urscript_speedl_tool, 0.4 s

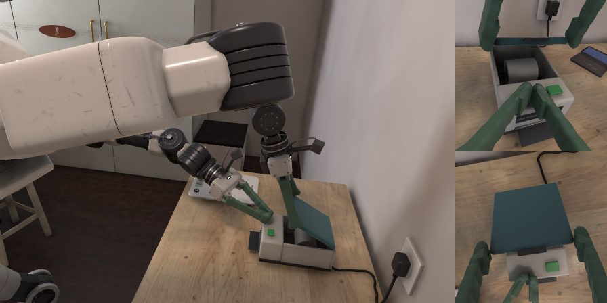R 197 497 698, 38 93 -5, -13 0 -99, 119. L 137 551 727, 80 37 -47, -51 0 -86, 0. Camera 1419, 3 45 89, 100 -6 0

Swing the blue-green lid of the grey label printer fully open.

speedl(in_tool([0.126, 0.002, -0.063, 0.01, 0.36, 0.00]), a=5) # right
rq_move(30) # right
speedl(in_tool([0.000, 0.000, 0.000, 0.00, 0.00, 0.00]), a=5) # left
rq_move(254) # left
